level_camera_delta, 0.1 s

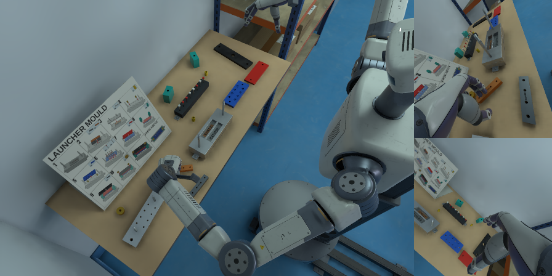R 196 651 854, 0 100 0, -93 0 37, 96, tips 15 -12 123, 21 106 124, 4 106 125, -13 107 122, -28 104 102. L -120 999 435, 0 100 -1, -4 -1 -100, 36, tips 15 -21 124, 23 -72 125, 6 -72 125, -10 -40 66, -21 -39 60. Base. Camera 1045, 0 86 51, 100 0 0

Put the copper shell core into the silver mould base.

R500500500t500500500 L506499523501491500499t500500500i501500501m500500500r500500500l500500500 B500500500
